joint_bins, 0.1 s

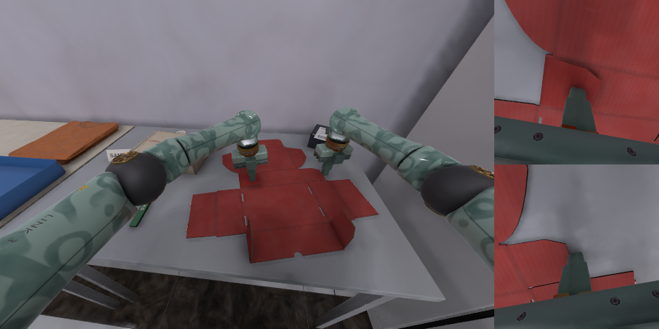R joints 93 28 -75 48 110 -110 47, 679 -301 12, 1 -2 -100, 13 -99 2, 0. L joints 97 -4 -83 42 114 -101 84, 642 -20 22, 2 -11 -99, 13 -98 11, 0. Torso joints 202. Base. Head 0 40. Camera 212 -1 444, 76 0 -64, 0 -100 0

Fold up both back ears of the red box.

129 127 129 126 131 126 127 0 128 128 128 128 128 128 128 0 128 128 128 128 128 128
